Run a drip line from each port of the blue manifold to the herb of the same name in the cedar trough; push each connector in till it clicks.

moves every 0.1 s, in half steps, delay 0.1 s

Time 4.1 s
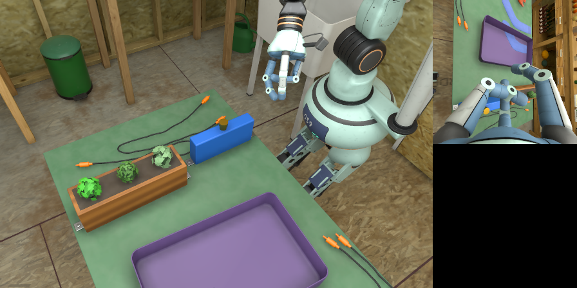C550 R546644406496570429404477483032t500528603i519510647m481510647e622566484

R545548446528450502500
R546548445528450502500
R546546445527450503500
R548548443528448505500
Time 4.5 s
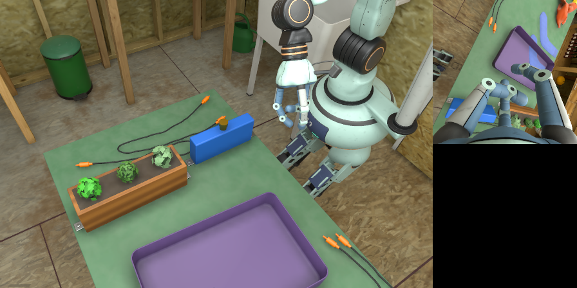C550 R557655395518584449419484444032t500528602i519510647m481510647e606567477

R549548445528448505500
R548548446528450505500
R549550445529450506500
R549550445529452509500
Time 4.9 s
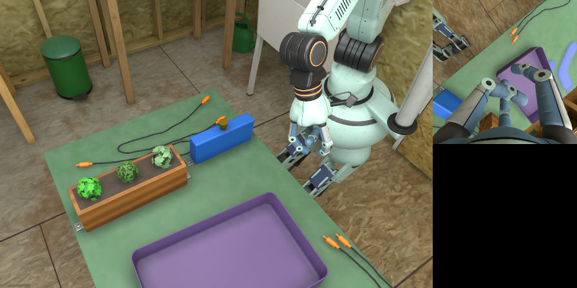C550 R567664385529592474444495418032t500528603i519510647m481510647e594571462

R551550444529452509500
R552550445527452510500
R552550445528450512500
R551550448528450515500
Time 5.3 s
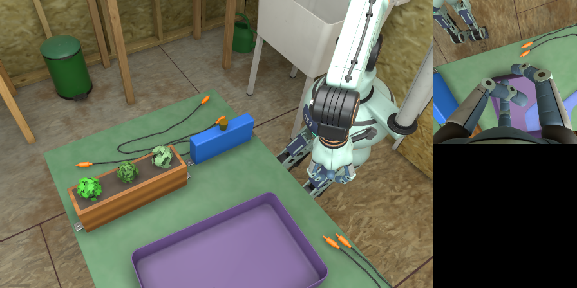C550 R579677372525596510481515403032t500528602i519510647m481510647e591581440

R551552448526452516500
R551554448524452517500
R553554450526450519500
R552556453526450519500
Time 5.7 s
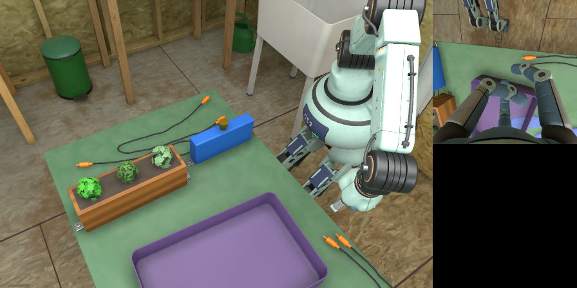C550 R589688361505593536515535407031t500528603i519510647m481510647e597595418

R551556454524452520500
R547560456524450520500
R545562463521452519500
R536564472517458517500
